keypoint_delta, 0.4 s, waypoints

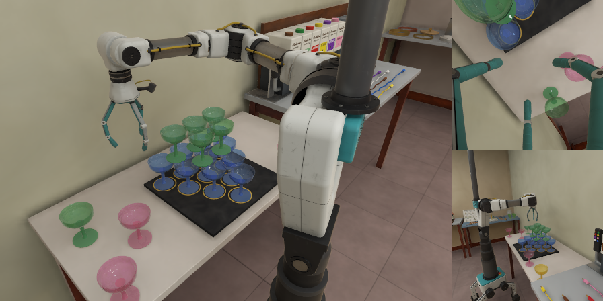R -292 511 836, 1 100 0, -22 0 -98, 98, tips 0 -56 200, 48 28 200, -48 28 200. Base. Camera 771, 0 55 84, 100 0 0

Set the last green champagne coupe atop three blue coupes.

R388553455498501505496501496t500500500i501500500m500500500 B500500500
